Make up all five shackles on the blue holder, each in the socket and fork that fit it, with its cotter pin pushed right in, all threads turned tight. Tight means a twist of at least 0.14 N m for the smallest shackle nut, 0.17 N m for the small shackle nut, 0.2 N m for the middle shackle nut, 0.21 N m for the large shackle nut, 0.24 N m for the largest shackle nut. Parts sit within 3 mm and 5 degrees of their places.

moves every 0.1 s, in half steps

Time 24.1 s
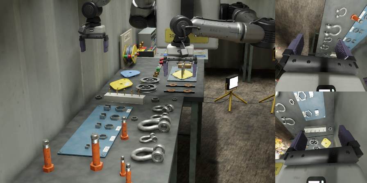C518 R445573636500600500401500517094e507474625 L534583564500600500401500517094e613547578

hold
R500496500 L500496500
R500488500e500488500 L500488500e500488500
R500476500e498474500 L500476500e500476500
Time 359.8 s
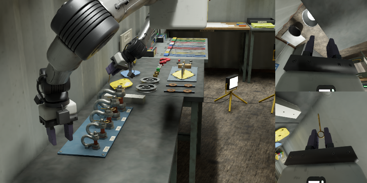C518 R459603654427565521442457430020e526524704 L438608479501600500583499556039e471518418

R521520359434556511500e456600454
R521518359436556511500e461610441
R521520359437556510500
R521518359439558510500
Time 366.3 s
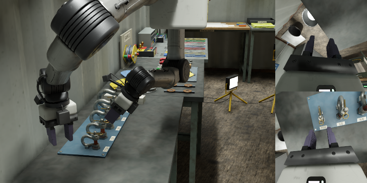C518 R469614537441579514524500597034e534588602 L438608479501600500583499556039e471518418

R525438497e510498490
R515466497e506498491
R504486499
hold
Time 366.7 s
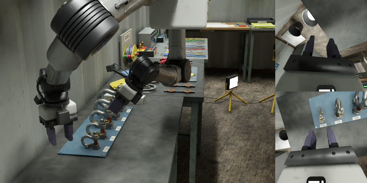C518 R473605536441579514524500597034e535588601 L438608479501600500583499556039e471518418

hold
hold
hold
hold
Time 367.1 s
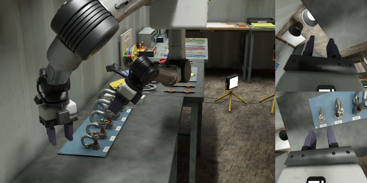C518 R473605536440579515524500597034e535588601 L438608479501600500583499556039e471518418

hold
hold
hold
hold
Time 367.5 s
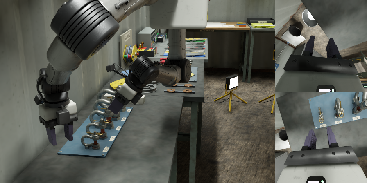C518 R473605536440579515524500597034e535588601 L438608479501600500583499556039e471518418

done
